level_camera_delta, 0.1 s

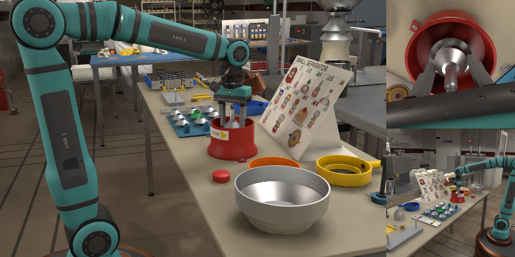R 115 356 1182, 0 100 0, -85 0 53, 57. Camera 445, -1 30 95, 100 3 0

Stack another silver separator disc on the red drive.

R500507499500499500495
